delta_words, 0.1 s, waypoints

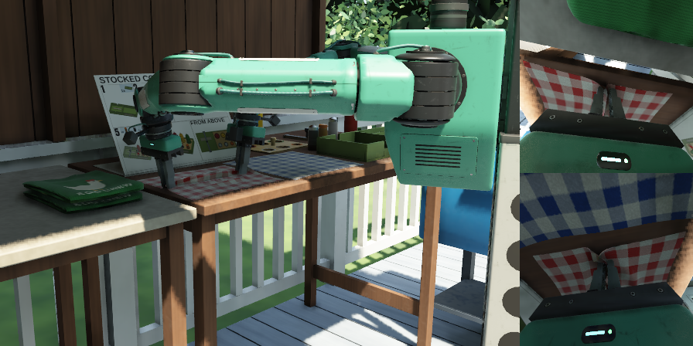R -52 328 1556, -12 99 -12, 68 0 -73, 6. L -227 328 1395, 12 98 12, -71 0 70, 11. Base. Camera 1142, 0 21 98, 100 0 0

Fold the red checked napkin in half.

R down 4 tipaway 0 close 2 L down 4 tipaway 0 close 8 B500500500
